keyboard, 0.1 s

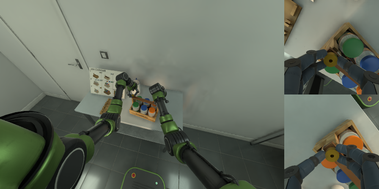R 150 740 529, -1 100 0, -82 0 -58, 18, tips 0 -19 145, 12 16 146, -12 16 146. L -85 740 625, -1 100 0, 96 1 27, 16, tips 0 17 145, 12 -17 146, -12 -15 146. Base. Head 15 49. Camera 935, 0 76 65, 100 0 0

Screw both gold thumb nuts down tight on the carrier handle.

R> a1 e11 x15 thumb 0 2 -1 index 0 -1 0 middle 0 -1 -1 L> e11 x15
